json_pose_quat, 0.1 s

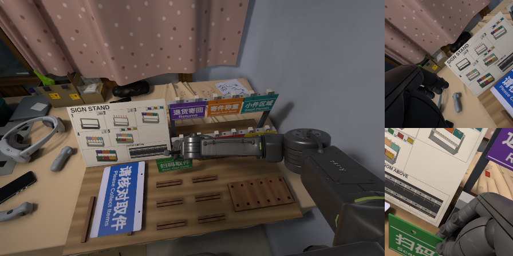R 506 13 192, -10 34 -94, 99 -1 -11, 0, tips 12 32 105, 20 42 105, 5 42 105, -8 34 50, -18 33 44. L 266 387 581, 0 0 -100, -100 0 0, 81, tips 13 10 103, 18 -89 104, 3 -90 105, -11 -90 102, -24 -88 86. Base. Head -8 50. Camera 129 -8 821, 63 -9 -77, -14 -99 0
{"right": {"position": [0.506, 0.013, 0.192], "rotation": [0.159, -0.705, -0.686, -0.083], "gripper": 0.000, "thumb": [0.012, 0.032, 0.105], "index": [0.020, 0.042, 0.105], "middle": [0.005, 0.042, 0.105], "ring": [-0.008, 0.034, 0.050], "little": [-0.018, 0.033, 0.044]}, "left": {"position": [0.266, 0.387, 0.581], "rotation": [0.002, 0.707, -0.707, 0.000], "gripper": 0.081, "thumb": [0.013, 0.010, 0.103], "index": [0.018, -0.089, 0.104], "middle": [0.003, -0.090, 0.105], "ring": [-0.011, -0.090, 0.102], "little": [-0.024, -0.088, 0.086]}, "base": [0.000, 0.000, 0.000], "head": [-0.141, 0.873]}

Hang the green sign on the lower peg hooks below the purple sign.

{"right": {"position": [0.513, -0.041, 0.200], "rotation": [0.179, -0.706, -0.682, -0.066], "thumb": [0.014, 0.048, 0.098], "index": [0.018, 0.035, 0.102], "middle": [0.004, 0.035, 0.101], "ring": [-0.008, 0.035, 0.048], "little": [-0.018, 0.034, 0.044]}, "left": {"position": [0.266, 0.385, 0.582], "rotation": [0.000, 0.707, -0.707, 0.000]}}
